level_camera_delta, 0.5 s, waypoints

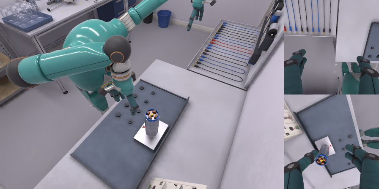R -70 472 362, 0 100 0, -60 0 80, 69, tips 0 -44 145, 12 43 147, -12 43 147. L 287 427 905, 0 100 0, -55 0 -83, 126, tips 0 75 145, 12 -74 147, -12 -74 147. Base. Camera 728, -2 76 65, 100 2 0

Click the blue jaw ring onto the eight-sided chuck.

done
